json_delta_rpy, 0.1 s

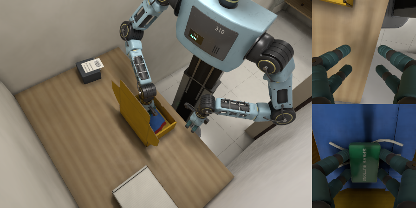R 295 -107 48, -1 1 -100, 98 -21 -1, 39, tips 18 -27 131, 19 29 131, -19 28 131, -19 -27 131. L 206 147 123, 0 0 -100, -100 2 0, 40, tips 19 29 131, 19 -28 131, -19 -28 131, -19 28 131. Base. Camera 773 209 1129, -45 -24 -86, -64 76 12

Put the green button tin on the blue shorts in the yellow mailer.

{"right": {"position": {"x": 0.2, "y": -0.1, "z": 0.4}, "rotation": {"roll": -0.5, "pitch": -0.1, "yaw": 0.0}, "grip": 0.22, "thumb": {"thumb_x": 0.0, "thumb_y": -7.7, "thumb_z": 2.3}, "index": {"index_x": 0.0, "index_y": 11.6, "index_z": 4.6}, "middle": {"middle_x": 0.0, "middle_y": 11.5, "middle_z": 4.7}, "ring": {"ring_x": 0.0, "ring_y": -11.6, "ring_z": 4.6}}}
